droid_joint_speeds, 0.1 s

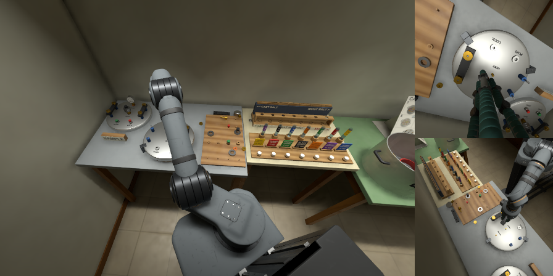R joints -34 43 52 68 -20 71 115, 649 11 148, -1 -1 -100, -59 81 0, 23. Torso joints 823. Base. Head -28 51. Camera 7 133 832, 55 -29 -78, -47 -88 0

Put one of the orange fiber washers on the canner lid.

[0.16, -0.43, 0.38, -0.47, -0.04, 0.08, -0.08, 0.89, 0.000, 0.000, 0.000, 0.00, 0.00, 0.00]
